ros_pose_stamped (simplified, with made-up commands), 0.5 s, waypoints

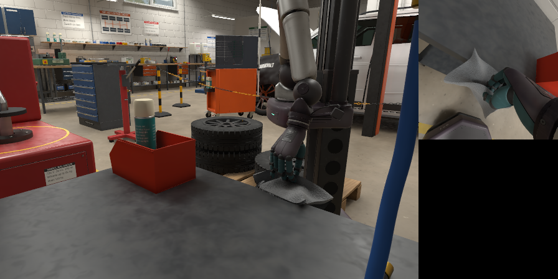R 170 422 33, -21 -16 -97, 76 60 -26, 0, tips 17 43 121, 21 58 125, 4 57 124, -13 55 122, -28 89 109. Camera 430 1182 346, -3 -97 -26, -100 3 0
pose: {position: {x: 0.1701, y: 0.4217, z: 0.0327}, orientation: {x: -0.433, y: -0.892, z: 0.118, w: 0.058}}
gripper: {position: 0.0000}
thumb: {thumb_x: 0.0172, thumb_y: 0.0434, thumb_z: 0.1215}
index: {index_x: 0.0208, index_y: 0.0585, index_z: 0.1247}
middle: {middle_x: 0.0042, middle_y: 0.0569, middle_z: 0.1243}
ring: {ring_x: -0.0127, ring_y: 0.0547, ring_z: 0.1223}
little: {little_x: -0.0280, little_y: 0.0892, little_z: 0.1092}

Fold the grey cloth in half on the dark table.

pose: {position: {x: 0.1482, y: 0.3973, z: 0.0335}, orientation: {x: -0.433, y: -0.888, z: 0.142, w: 0.067}}
thumb: {thumb_x: 0.0170, thumb_y: 0.0539, thumb_z: 0.1171}
index: {index_x: 0.0204, index_y: 0.0493, index_z: 0.1214}
middle: {middle_x: 0.0044, middle_y: 0.0533, middle_z: 0.1225}
ring: {ring_x: -0.0127, ring_y: 0.0543, ring_z: 0.1219}
little: {little_x: -0.0276, little_y: 0.0893, little_z: 0.1090}
